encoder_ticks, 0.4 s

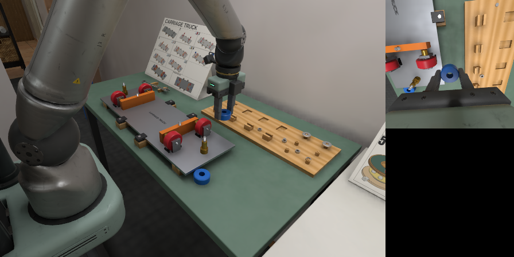R joints 41 27 47 111 -25 52 -73, 501 -32 66, 0 0 -100, 100 2 0, 43. Torso joints 476. Base. Camera 27 -465 423, 53 65 -55, 78 -62 1
2519,2356,2578,3316,1763,2636,1217,43,476,0,0,2048

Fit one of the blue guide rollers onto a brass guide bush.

2634,2252,2620,3410,1848,2619,1136,34,476,0,0,2048
